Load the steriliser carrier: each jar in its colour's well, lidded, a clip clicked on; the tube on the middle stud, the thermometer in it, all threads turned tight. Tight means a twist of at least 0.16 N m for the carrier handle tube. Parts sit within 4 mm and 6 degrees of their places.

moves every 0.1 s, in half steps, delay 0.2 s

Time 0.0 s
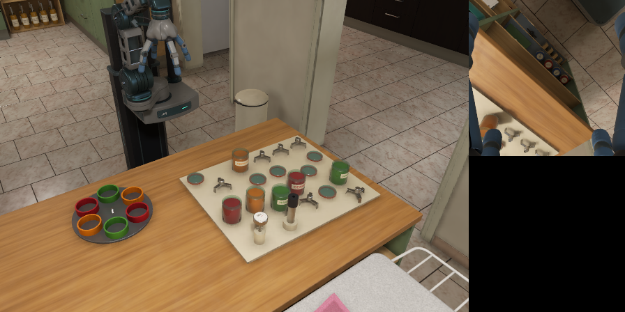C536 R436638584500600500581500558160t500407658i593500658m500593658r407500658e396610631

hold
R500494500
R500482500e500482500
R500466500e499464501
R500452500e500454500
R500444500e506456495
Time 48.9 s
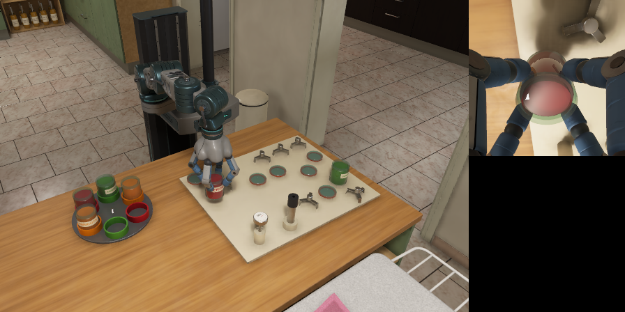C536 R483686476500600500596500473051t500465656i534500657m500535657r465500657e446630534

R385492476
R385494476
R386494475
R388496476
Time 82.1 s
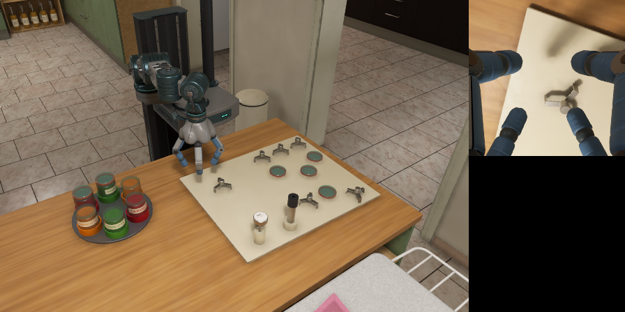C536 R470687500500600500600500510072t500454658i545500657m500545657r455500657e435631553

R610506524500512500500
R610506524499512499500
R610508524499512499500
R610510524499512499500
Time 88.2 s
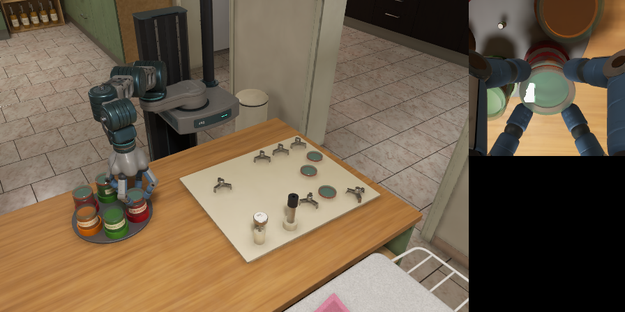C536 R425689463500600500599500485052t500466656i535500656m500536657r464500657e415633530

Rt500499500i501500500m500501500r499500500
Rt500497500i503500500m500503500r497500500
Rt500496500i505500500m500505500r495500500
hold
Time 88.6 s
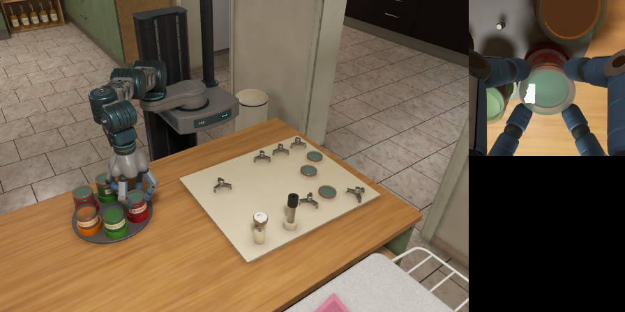C536 R425690463500600500599500486055t500464657i537500657m500538657r463500657e415634530

Rt500497500m500502500
Rt500497500i502500500m500501500
Rt500497501r499500501
Rr499500501
Ri501500501m500501501
Rr499500500
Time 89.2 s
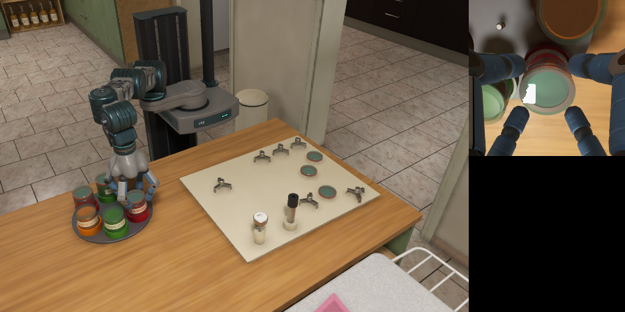C536 R425690463500600500599500485065t500458657i542500657m500542657r458500657e415634530

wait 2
R501482501
R508464503t500497500i503500500m500503500r497500500
R539462516
R574474527500502500500r498500500
R596488536501506501500
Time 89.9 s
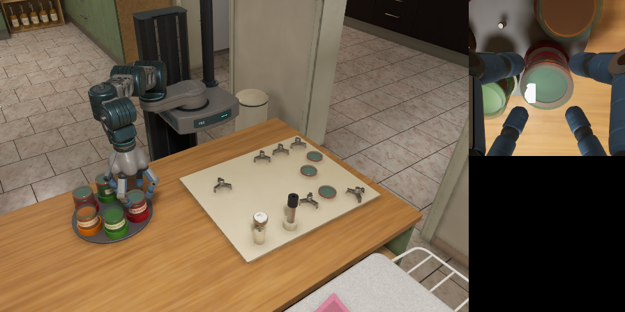C536 R425688464500600500599500485067t500457658i543500658m500543658r457500657e416631531

R606498541501512501500
R609506541501514499500
R609508541501514499500
R609508541501514499500
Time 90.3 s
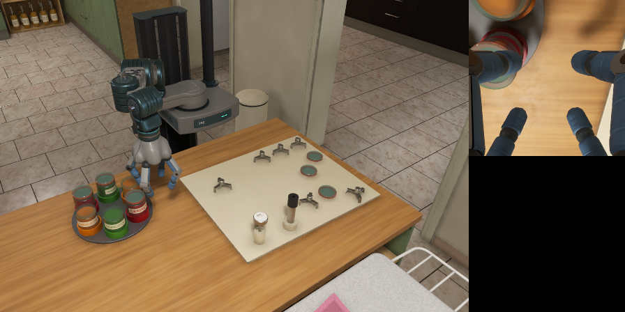C536 R443683470499600500598501481072t500454658i546500658m500546658r455500658e424628535

R610508542500514500500
R609508541500514500500
R607508542501514499500
R609508541501514499500
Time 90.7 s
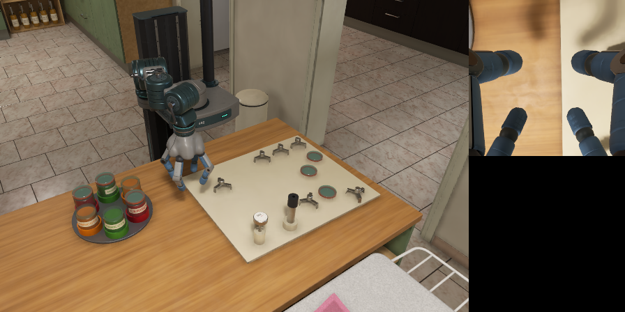C536 R463685478500600500596500472072t500454658i546500658m500546658r455500658e435629539

R609508541499514499500
R609508541499514499500
R607508542500514500500
R609506541500514500500
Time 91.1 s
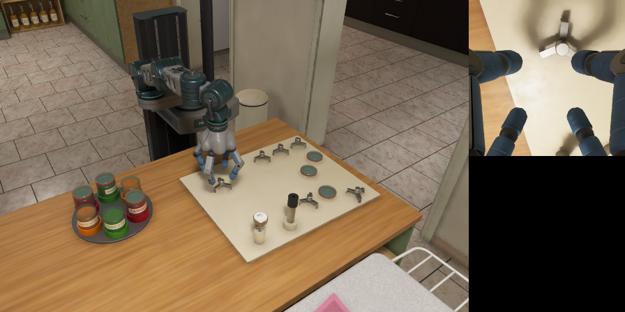C536 R489687487500600500592500461072t500454658i546500658m500546658r455500658e447631542

R609508541500514500500
R609508541499516499500
R609506541499514499500
R609506541500514500500
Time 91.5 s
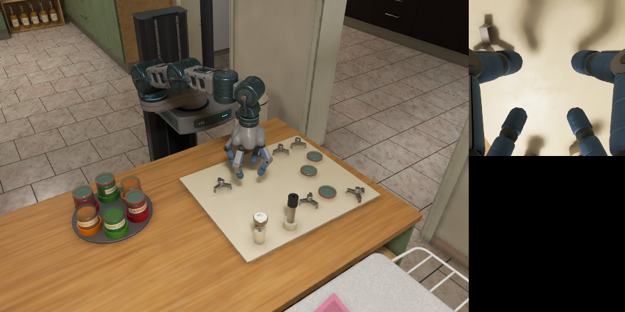C536 R511688496499600500587501451072t500454658i546500658m500546658r455500658e460632544

R609508541500514500500
R609510541499514499500
R606508541499514499500
R603510540499514499500
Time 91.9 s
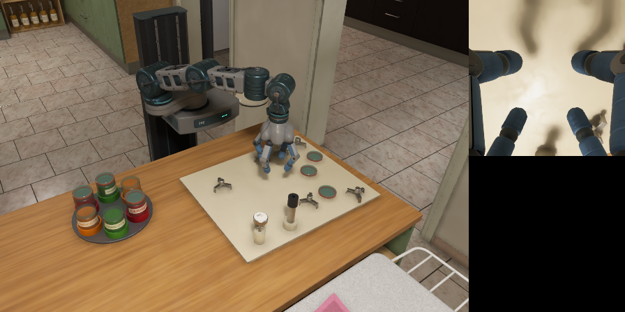C536 R534690504499600500581501442072t500454658i546500658m500546658r455500658e476634545

R598514537499514499500
R577518530
R553516519
R524510508
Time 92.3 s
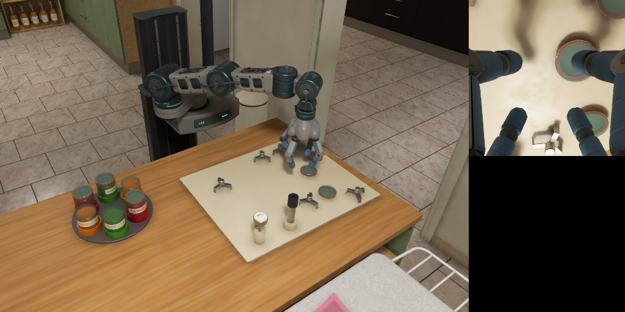C536 R555692513499600500575500434072t500454658i546500658m500546658r455500658e493637546

R508504503
hold
hold
R499520499
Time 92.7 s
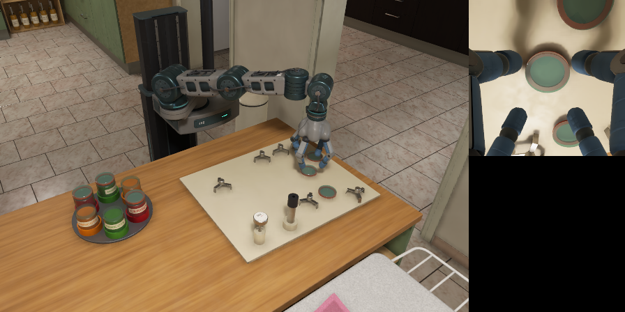C536 R563695515500600500574500433072t500454658i546500658m500546658r455500658e499641547

R499540499
R500550497
R503544500t500506500i493500500m500493500r506500500
R501532501t500512500i487500500m500487500r512500500
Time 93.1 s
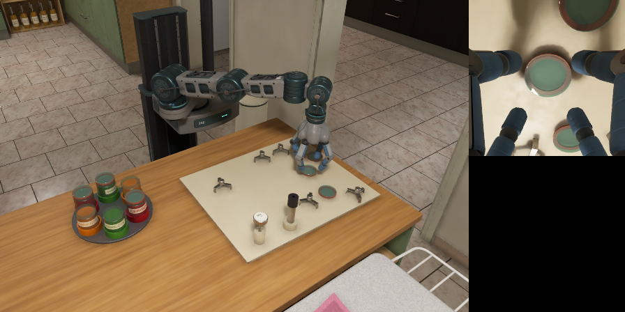C536 R562699515500600500574500433072t500454658i546500658m500546658r455500658e498645546

R499520501t500512500i487500500m500487500r512500500
Rt500503499i495500499m500495499r504500499
R500504500t500506497i489500496m500489496r510500496
Rt500512495i481500492m500480492r519500493
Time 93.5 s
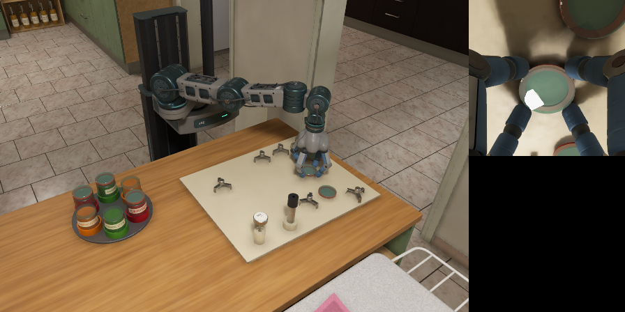C536 R563705515500600499574500433054t500464658i536500658m500537658r463500658e498651546

Rt500515495i477500491m500476490r523500491
Ri478500491
R496496498
R489486497
R469474493
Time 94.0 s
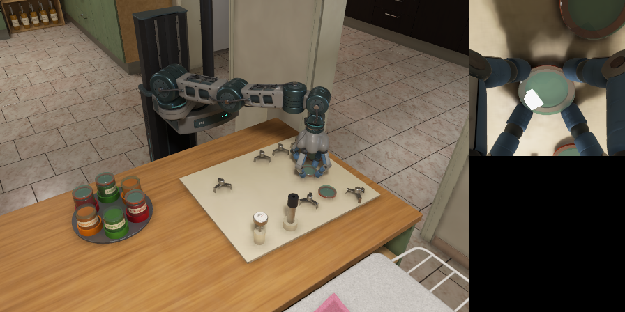C536 R563706515500600499574500433051t500465657i535500657m500535657r464500657e498652546

R438468486
R410470480
R395474475
R389478475
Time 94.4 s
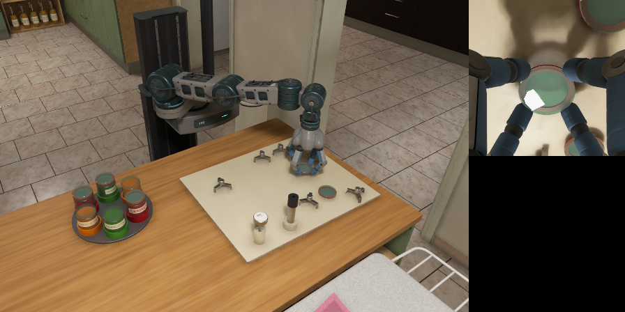C536 R556702514500600499574499433051t500465657i535500657m500535657r464500657e493648546

R386482475503498500500
R386482475
R386484475501498501500
R386486475
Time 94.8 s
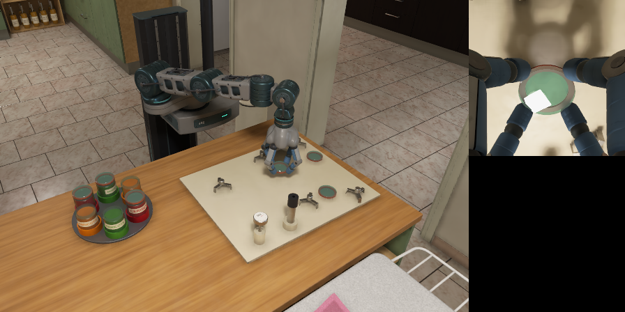C536 R537697509500600499574499433051t500465657i535500657m500535657r464500657e474642548

R385486473501498501500
R385486473
R385484473
R386486475501498501500
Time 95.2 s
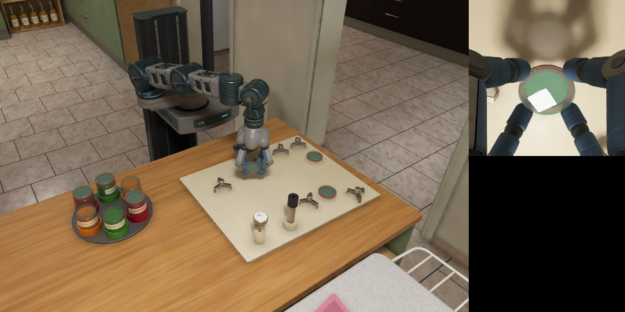C536 R510694503500600500576500435051t500465657i535500657m500535657r464500657e458638551

R386486475
R386486475
R385484473500498500500
R385486473
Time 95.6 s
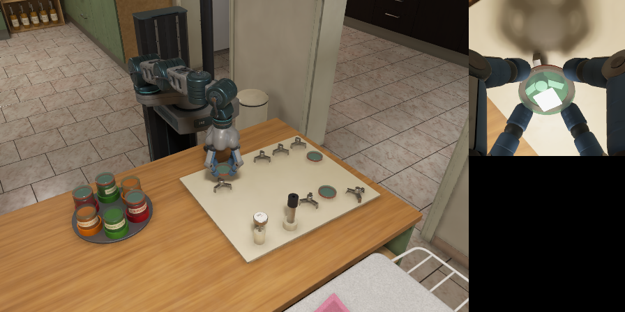C536 R486691498500600500576500436051t500465657i535500657m500535657r464500657e444635553

R385486473
R388486473501498501500
R386484475
R386486475
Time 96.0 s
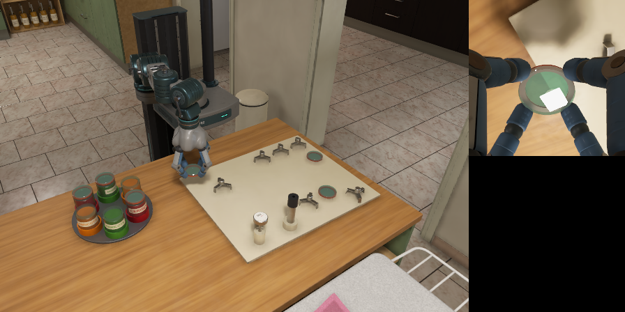C536 R465688493500600500577499436051t500465657i535500657m500535657r464500657e431632553

R385486473
R388488473500498500500
R392488475
R409496478
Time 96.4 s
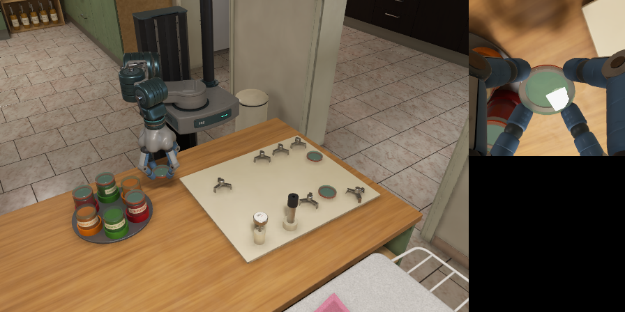C536 R439685487500600500578500437051t500465657i535500657m500535657r464500657e418629552

R434506485
R465510492
R485506498
hold
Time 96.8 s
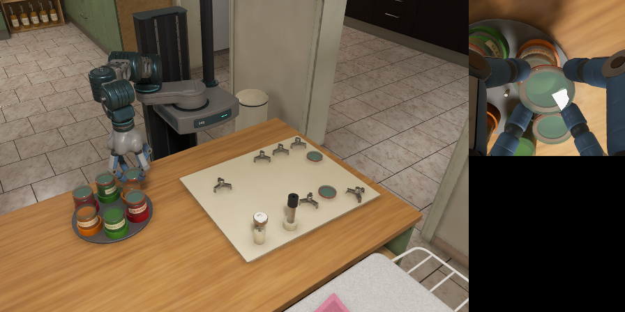C536 R420685483501600500578500438051t500465657i535500657m500535657r464500657e409628549

hold
hold
R501508499
R503516497
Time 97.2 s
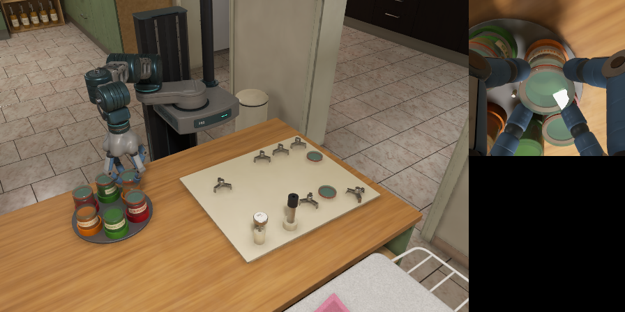C536 R418685482500600500578500438051t500465657i535500657m500535657r464500657e408629549

R503520497
R501518499
R500514500
R500510500t500510497i483500494m500483494r517500494
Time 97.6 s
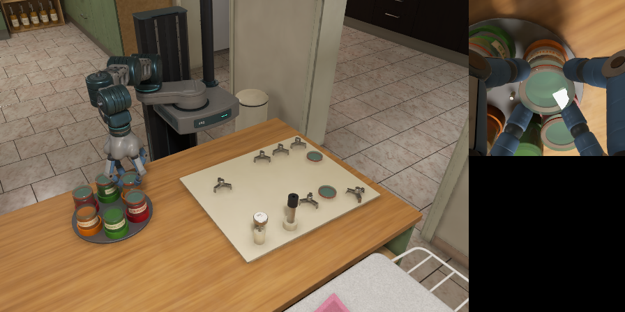C536 R418688482500600500578500438051t500465657i535500657m500535657r464500657e408632549

Rt500503499i494500498m500494498r506500498
Rt500499500i501500500m500501500r499500500
Rt500497500i503500500m500503500r497500500
Rt500495500i505500500m500505500r495500500
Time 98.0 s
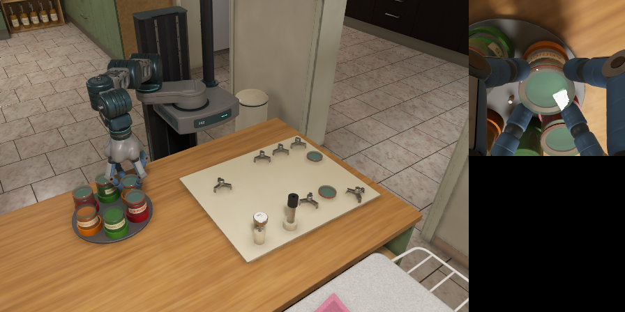C536 R418690482500600500578500438053t500464657i536500657m500536657r464500657e408634549

Rt500494500i506500500m500506500r494500500
Rr496500500
Rm500502500
hold
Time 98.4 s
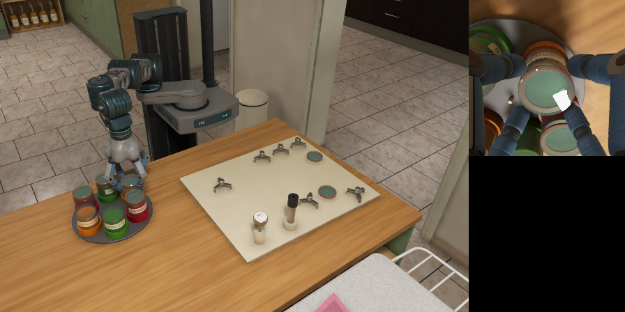C536 R418690482500600500578500438064t500458657i541500657m500542657r458500657e408634549

hold
R501482501
R508464503t500498500i503500500m500503500r497500500
R541462514500498500500
R577474527i502500500m500502500
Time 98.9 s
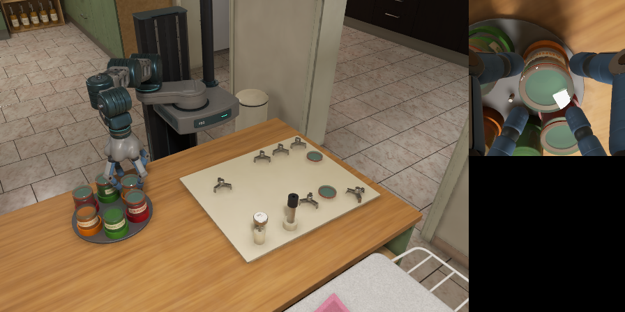C536 R418688482500600500578500438067t500457657i543500657m500543657r457500657e408633549

R602488536
R609498541
R610504539500498500500
R612506541
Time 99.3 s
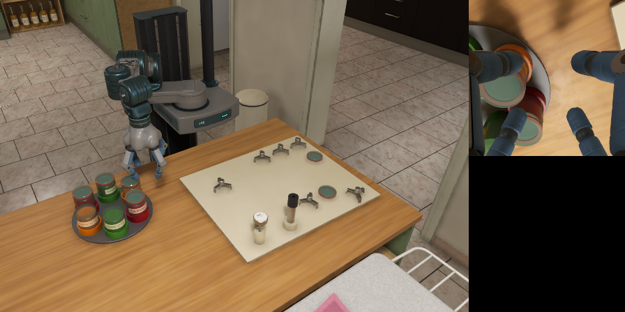C536 R434683488500600500579500438071t500455657i545500657m500545658r454500657e415628552

R612508541501498499500
R610508539501498499500
R612508538
R613506539500498500500
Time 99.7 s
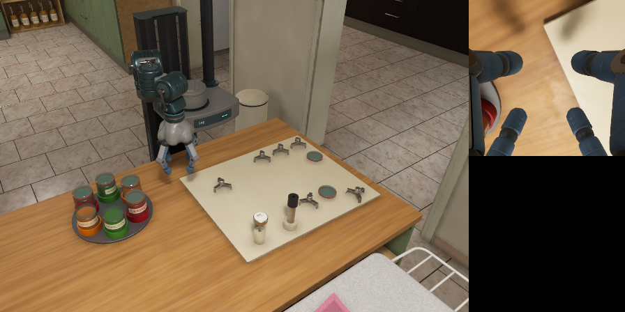C536 R454685495500600499579500439071t500455657i545500657m500545658r454500657e426629557

R612506541500498500500
R612508541501498499500
R612508538501498499500
R610506539500496500500
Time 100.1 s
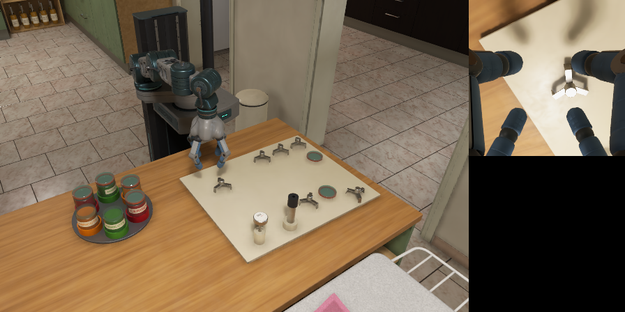C536 R480686504499600500580500440071t500455657i545500657m500545658r454500657e438630559

R612506541
R612506541
R612506538499498499500
R610506539
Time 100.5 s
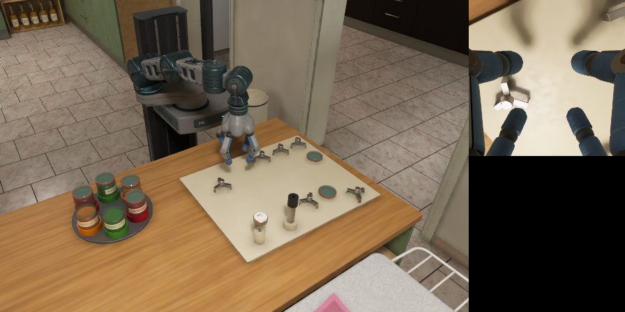C536 R504688512499600500581501441071t500455657i545500657m500545658r454500657e451631559

R610508539
R612508541501498499500
R612506538
R610506539499498499500
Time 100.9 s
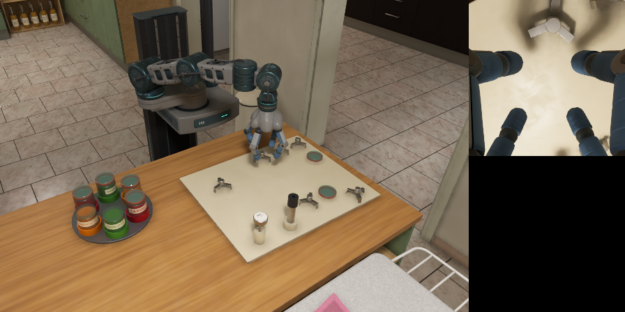C536 R527689521499600500582501442071t500455657i545500657m500545658r454500657e465633557

R612508541
R612508541499496499500
R609510538
R601514535
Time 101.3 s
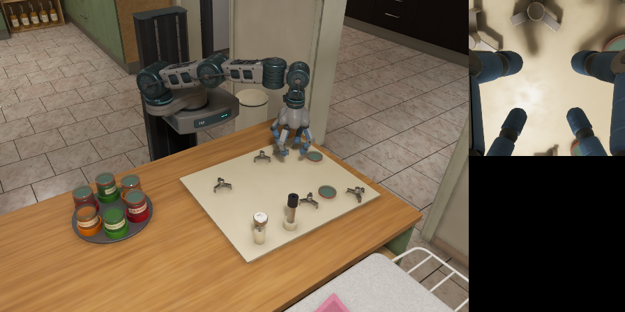C536 R550691529500600500582500443071t500455657i545500657m500545658r454500657e482633556

R580516530
R554516520
R527510508
hold
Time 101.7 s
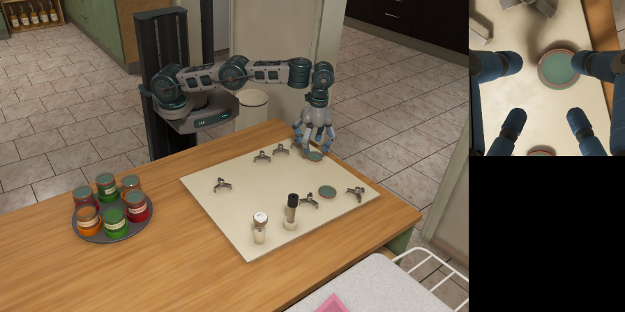C536 R569694536499600501583501444071t500455657i545500657m500545658r454500657e499635556

hold
R499500501
hold
R500510500
